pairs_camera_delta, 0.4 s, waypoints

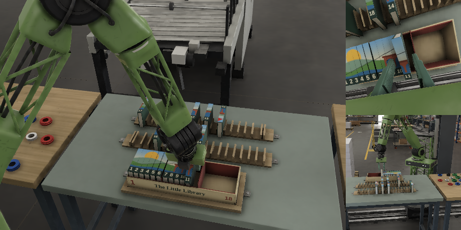R 57 167 1142, 15 48 86, 97 11 -24, 42. Base. Camera 933, -6 -79 -61

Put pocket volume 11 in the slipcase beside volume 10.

position x=+1 y=+1 z=+2 rotation rx=+1.9 ry=-0.2 rz=-0.3 grip=-33 | base forward=+0 left=+0 turn_left=+0.0
